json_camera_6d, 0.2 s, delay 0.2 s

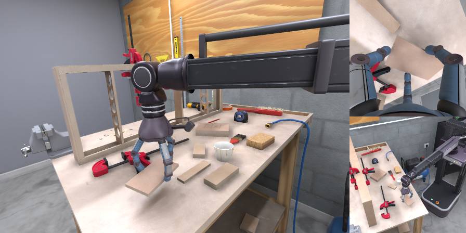R -43 140 473, 6 96 27, -54 26 -80, 84, tips 0 -49 146, 44 25 147, -44 25 147. Camera 330, -7 -96 -27
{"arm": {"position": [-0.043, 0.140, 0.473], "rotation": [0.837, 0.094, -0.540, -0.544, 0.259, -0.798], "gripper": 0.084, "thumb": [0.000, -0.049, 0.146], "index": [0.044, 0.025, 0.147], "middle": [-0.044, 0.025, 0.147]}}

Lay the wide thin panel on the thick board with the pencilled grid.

{"arm": {"position": [-0.008, 0.123, 0.525], "rotation": [0.643, 0.165, -0.748, -0.763, 0.222, -0.607], "gripper": 0.069, "thumb": [0.000, -0.045, 0.147], "index": [0.034, 0.022, 0.146], "middle": [-0.034, 0.021, 0.146]}}
